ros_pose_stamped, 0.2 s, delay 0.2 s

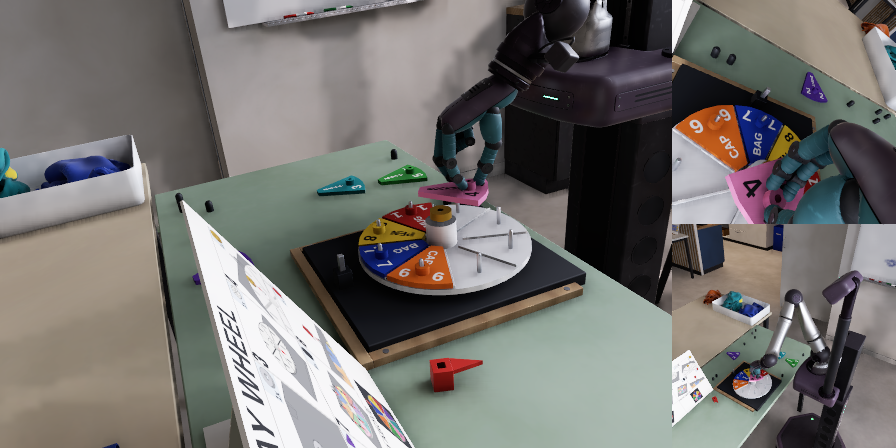R 376 195 140, 0 0 -100, 94 -33 0, 9, tips 15 34 124, 24 58 125, 6 58 126, -10 43 56, -22 41 50. Base. Camera 758 813 448, -25 -86 -45, -93 34 -12
pose: {position: {x: 0.3762, y: 0.1947, z: 0.1403}, orientation: {x: -0.816, y: -0.578, z: -0.003, w: 0.001}}
gripper: {position: 0.0092}
thumb: {thumb_x: 0.0147, thumb_y: 0.0339, thumb_z: 0.1244}
index: {index_x: 0.0241, index_y: 0.0584, index_z: 0.1252}
middle: {middle_x: 0.0060, middle_y: 0.0579, middle_z: 0.1258}
ring: {ring_x: -0.0097, ring_y: 0.0429, ring_z: 0.0558}
little: {little_x: -0.0219, little_y: 0.0414, little_z: 0.0505}
base: {forward: 0.0000, left: 0.0000, turn_left: 0.000}

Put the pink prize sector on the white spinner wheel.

pose: {position: {x: 0.3460, y: 0.2491, z: 0.1027}, orientation: {x: -0.866, y: -0.500, z: 0.002, w: -0.002}}
gripper: {position: 0.0000}
thumb: {thumb_x: 0.0154, thumb_y: 0.0492, thumb_z: 0.1194}
index: {index_x: 0.0226, index_y: 0.0511, index_z: 0.1226}
middle: {middle_x: 0.0056, middle_y: 0.0495, middle_z: 0.1219}
ring: {ring_x: -0.0098, ring_y: 0.0431, ring_z: 0.0557}
little: {little_x: -0.0213, little_y: 0.0409, little_z: 0.0510}
base: {forward: -0.0001, left: -0.0001, turn_left: 0.000}
